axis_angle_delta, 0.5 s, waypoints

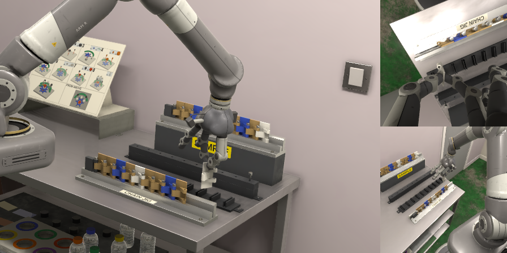R 613 -164 150, 4 15 -99, 19 97 16, 0, tips 0 -12 175, 30 108 170, 0 9 178, -30 108 170. Base. Camera -623 -1370 775, 66 69 -29, 74 -67 8

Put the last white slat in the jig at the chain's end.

position: -2.7 -1.6 -0.1; rotation: 0.00 0.01 -1.00 48.1; thumb: 0.0 2.1 -1.1; index: 0.0 -1.0 0.5; middle: 0.0 -3.4 -2.1; ring: 0.0 -0.6 0.4
base: 0.0 0.0 0.0
